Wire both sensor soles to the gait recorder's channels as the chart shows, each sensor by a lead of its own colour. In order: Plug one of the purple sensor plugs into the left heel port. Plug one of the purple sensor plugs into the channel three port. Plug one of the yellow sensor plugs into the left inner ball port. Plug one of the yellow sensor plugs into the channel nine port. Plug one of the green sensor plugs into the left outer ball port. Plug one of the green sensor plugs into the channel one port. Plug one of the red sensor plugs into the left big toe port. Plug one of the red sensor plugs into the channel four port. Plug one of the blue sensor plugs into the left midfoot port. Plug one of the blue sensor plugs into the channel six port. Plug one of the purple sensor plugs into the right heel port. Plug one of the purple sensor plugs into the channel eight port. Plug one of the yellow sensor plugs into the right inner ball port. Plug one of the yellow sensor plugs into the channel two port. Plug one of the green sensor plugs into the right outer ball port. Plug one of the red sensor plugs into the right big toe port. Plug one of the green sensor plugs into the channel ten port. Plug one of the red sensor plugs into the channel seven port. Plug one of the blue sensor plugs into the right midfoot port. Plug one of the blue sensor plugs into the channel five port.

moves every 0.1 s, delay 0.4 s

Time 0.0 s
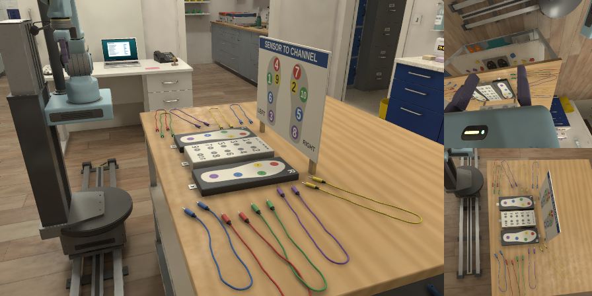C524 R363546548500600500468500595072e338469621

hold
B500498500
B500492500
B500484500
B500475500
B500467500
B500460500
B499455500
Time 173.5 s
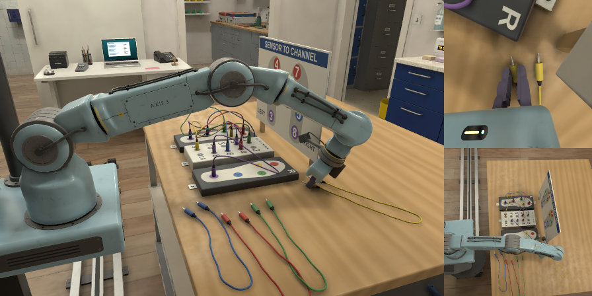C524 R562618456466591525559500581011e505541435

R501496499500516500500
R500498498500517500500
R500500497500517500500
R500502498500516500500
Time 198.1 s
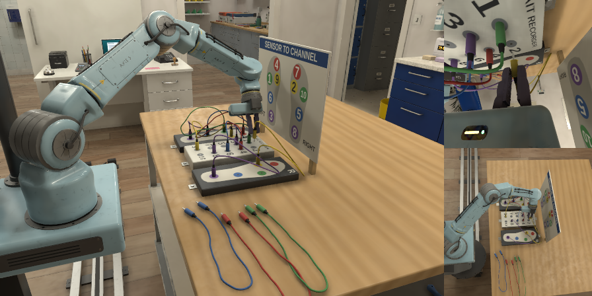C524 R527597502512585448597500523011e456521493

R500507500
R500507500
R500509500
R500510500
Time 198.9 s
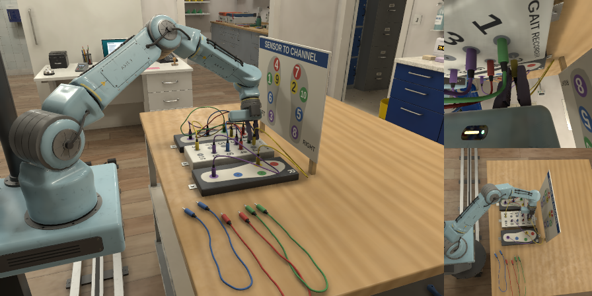C524 R526603502512585448597500523011e456524494

R500502499
R500499500
R500498500
hold
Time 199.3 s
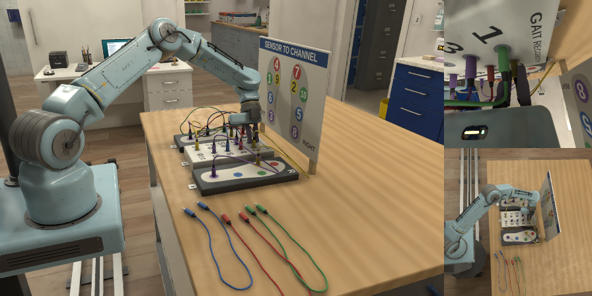C524 R526606502512585448597500523011e457525495

hold
R500498500500500500512
hold
hold
hold
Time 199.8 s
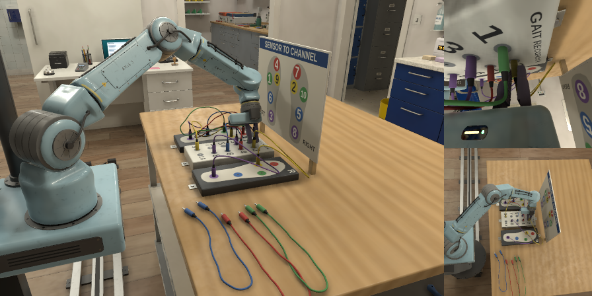C524 R526606502512585449597500523011e456525494

R501496501
R503488502
R503477502
R502468501
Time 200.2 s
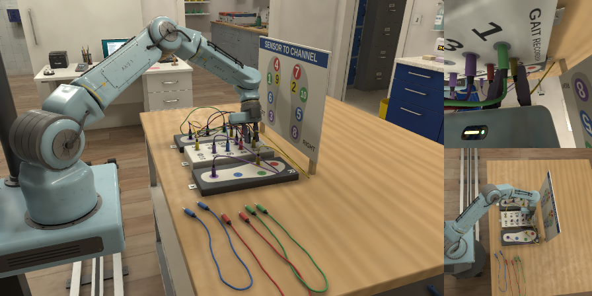C524 R527605502512585449597500523023e456524494

R500461501
R500458500
R500460500
R500466500
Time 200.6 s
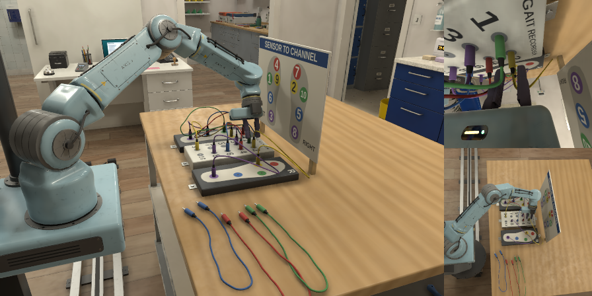C524 R527600503512585449597500523023e456523493

R500476500
R501489500
hold
R500501500
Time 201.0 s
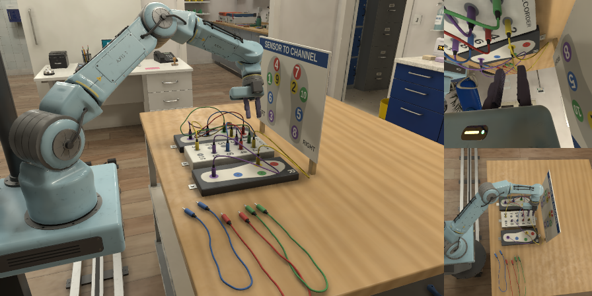C524 R527584503512585449597500523023e454515490

hold
R500501494502499500500
R502502482506498501500
R502501470510498503500
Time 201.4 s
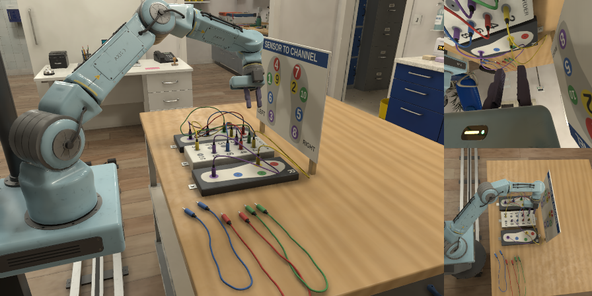C524 R528576503512585449597500523023e454513489

R502501461513497504500
R502503455516495505500
R503502452517495505500
R503502449517495505500
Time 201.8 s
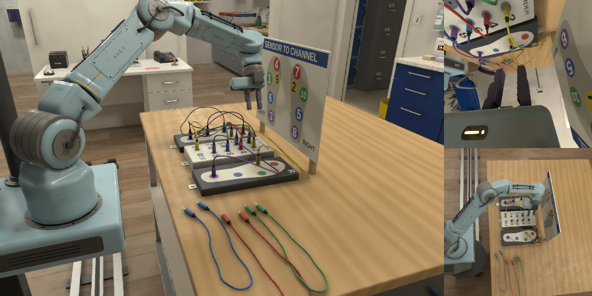C524 R528577501512586451597500524023e453509486

R502502450517496506500
R502502451517496507500
R503501451517495507500
R502501450516495506500
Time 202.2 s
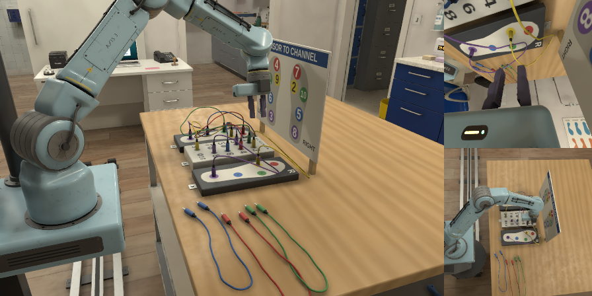C524 R529578481508596473595500531023e455495469

R502503449516495507500
R502508452516495508500
R502516453517495508500
R501526458517495508500
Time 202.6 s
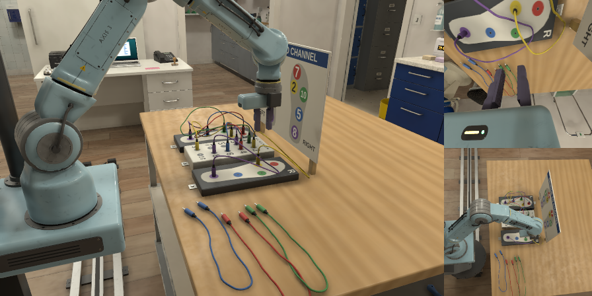C524 R530579459500600499593500537023e461486448

R501535466516496508500
R500540473515496508500
R500539479513496508500
R500534483511496507500
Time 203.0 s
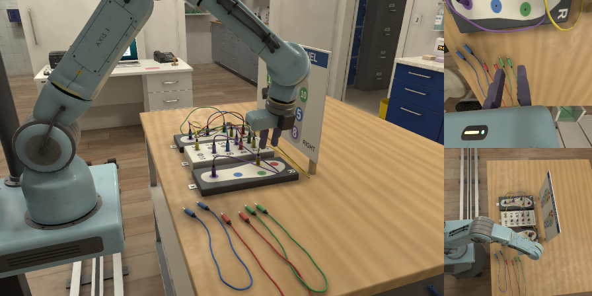C524 R531582438489597523590500544023e470487428

R500529487510497505500
R499519491507498503500
R499508496
hold
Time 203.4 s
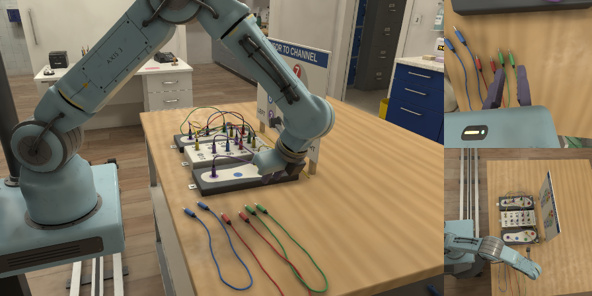C524 R531598425476587542587500550023e484499413

hold
hold
R497505504506500504495
R494509507511500508500
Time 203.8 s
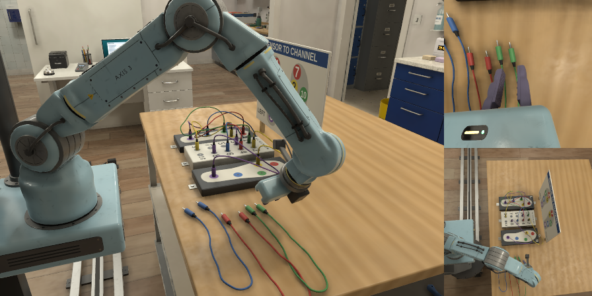C524 R531607421469581550585500553023e491508406

R494511507514499509500
R493510508514499508500
R493510507514500508500
R494511507513500508500
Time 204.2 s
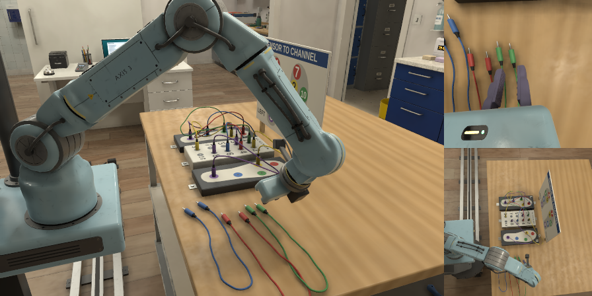C524 R530607422468579553585500553023e491509405

R496512505509500506500
R497511504504500503500
R498509503
R500507501
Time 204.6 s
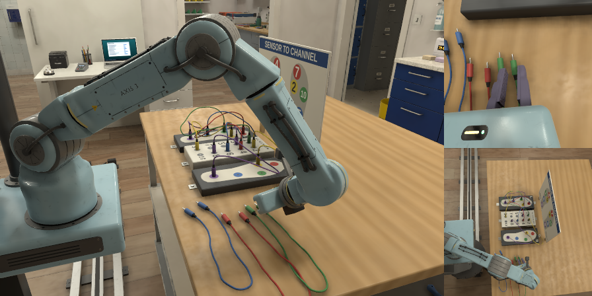C524 R528612425458562567585500553018e496519398

R500504500
R500503499500500500482
hold
hold
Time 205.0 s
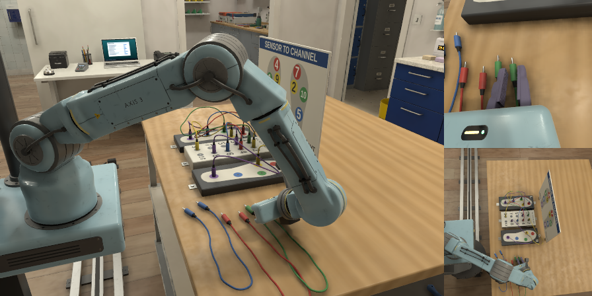C524 R526617427455553572584500553018e499526395

hold
hold
hold
R501492500495502497500
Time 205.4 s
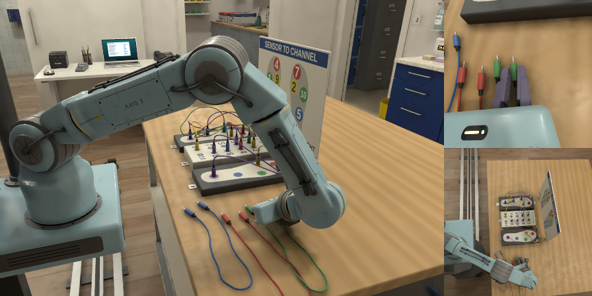C524 R526617427454552572584500554012e499527395

R502481501491504494500
R501471503487506493500
R502470503485507493500
R503469504485508492500
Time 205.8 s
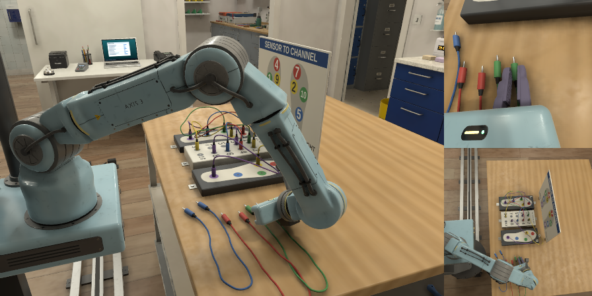C524 R526617427454552572585500553011e499527395

R502468504484508492500
R502469503484508493500
R502468504484508494500
R502469506483508494500
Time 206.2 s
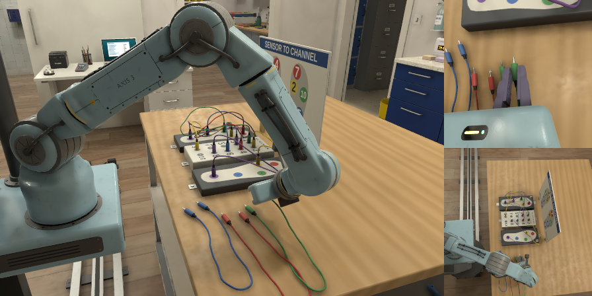C524 R527608428464566566588500547011e492510403

R502471509483508494500
R503473515483508495500
R502478519483508496500
R502484525483508496500
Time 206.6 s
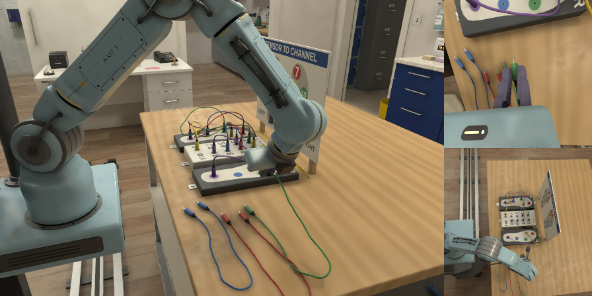C524 R528595429480583552593500536011e479494415

R502490528483508497500
R503495530482508497500
R502499531482508498500
R501501531482508498500
